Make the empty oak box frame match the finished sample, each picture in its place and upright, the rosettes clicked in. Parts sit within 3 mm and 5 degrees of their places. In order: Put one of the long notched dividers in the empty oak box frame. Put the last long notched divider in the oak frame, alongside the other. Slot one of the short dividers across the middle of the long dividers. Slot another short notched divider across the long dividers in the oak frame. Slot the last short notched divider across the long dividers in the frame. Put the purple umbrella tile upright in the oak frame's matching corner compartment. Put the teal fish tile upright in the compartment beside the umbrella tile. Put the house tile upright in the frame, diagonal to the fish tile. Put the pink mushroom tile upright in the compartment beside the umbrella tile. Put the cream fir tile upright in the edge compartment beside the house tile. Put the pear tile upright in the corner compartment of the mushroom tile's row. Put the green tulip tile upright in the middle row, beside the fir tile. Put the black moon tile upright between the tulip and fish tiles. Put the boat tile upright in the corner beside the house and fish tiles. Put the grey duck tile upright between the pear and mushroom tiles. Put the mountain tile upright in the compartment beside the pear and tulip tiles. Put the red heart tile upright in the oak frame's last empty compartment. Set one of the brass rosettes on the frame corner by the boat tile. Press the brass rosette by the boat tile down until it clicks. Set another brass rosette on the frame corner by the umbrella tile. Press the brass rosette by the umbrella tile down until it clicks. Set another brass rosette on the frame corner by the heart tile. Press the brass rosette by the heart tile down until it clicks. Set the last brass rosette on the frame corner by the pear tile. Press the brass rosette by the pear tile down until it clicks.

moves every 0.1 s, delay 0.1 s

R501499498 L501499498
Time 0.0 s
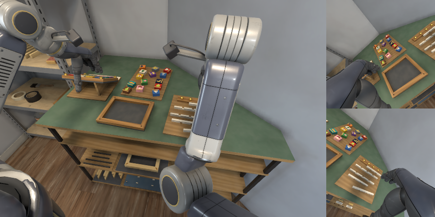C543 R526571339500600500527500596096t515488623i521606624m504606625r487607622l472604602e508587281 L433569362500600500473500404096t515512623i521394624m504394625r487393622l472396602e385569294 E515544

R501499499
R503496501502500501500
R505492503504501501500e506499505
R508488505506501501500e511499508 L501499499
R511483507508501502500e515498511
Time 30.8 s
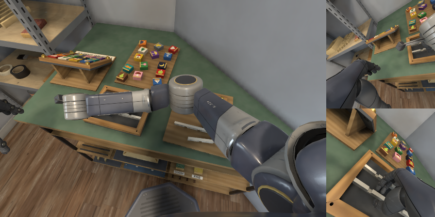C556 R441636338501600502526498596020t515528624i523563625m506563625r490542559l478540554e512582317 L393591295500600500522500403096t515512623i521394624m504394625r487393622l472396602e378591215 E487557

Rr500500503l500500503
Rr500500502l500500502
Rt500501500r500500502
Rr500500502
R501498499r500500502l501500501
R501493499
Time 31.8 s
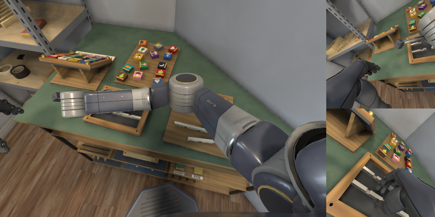C556 R441632338501600502526498596019t515530624i523563626m507564625r490540566l479539559e512581317 L393591295500600500522500403096t515512623i521394624m504394625r487393622l472396602e378591215 E487557

hold
R502499499
hold
hold
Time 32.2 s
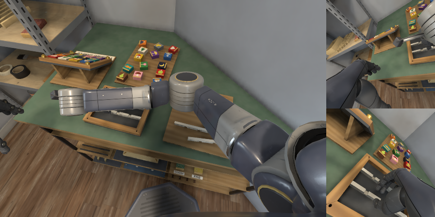C556 R441631338501600502526498596019t515530624i523563626m507564625r490540566l479539560e512580318 L393592295500600500522500403096t515512623i521394624m504394625r487393622l472396602e378591215 E487557

R501490499
R504480501
R519476510e516490512
R535479519e532492517
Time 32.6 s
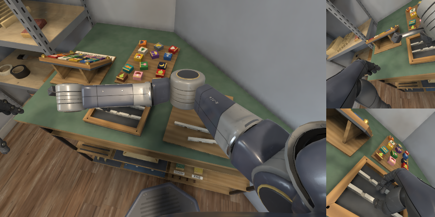C556 R442625339501600502526498596019t515530624i523563626m507564625r490540566l479539560e512579319 L393591295500600500522500403096t515512623i521394624m504394625r487393622l472396602e378591215 E487557

R549487525e546500516
R556495526e554503513
R560500524499501500500e557505508
R561500520e559505503
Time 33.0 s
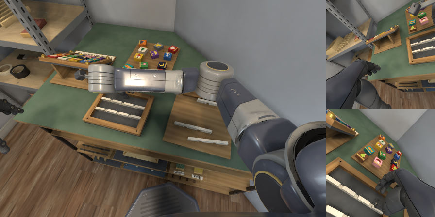C556 R464620349501600502526498596019t515530624i523563626m507564625r490540566l479539560e531577325 L393591295500600500522500403096t515512623i521394624m504394625r487393622l472396602e378591215 E487557

R562500512e561505497
R563500504e561505491
R562499492500501500500e559506485
R559500478e556508479
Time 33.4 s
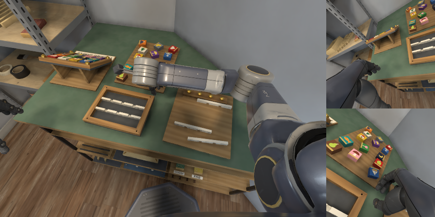C556 R491621354500600501527499596018t515530624i523563626m507564625r490540566l479539560e558580324 L393591295500600500522500403096t515512623i521394624m504394625r487393622l472396602e378591214 E487557

R552500464e548508476
R544500454e541507476
R539500450e537494480
R536502449e535477486
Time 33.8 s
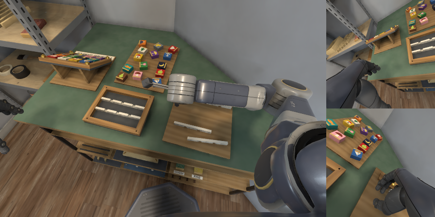C556 R512621337500600502528499596018t515530624i523563626m507564625r490540566l479539560e580583313 L393591295500600500522500403096t515512623i521394624m504394625r487393622l472396602e378591215 E487557

R532512455498501500500e529481484
R525523465e523496481
R514525480
R505522492
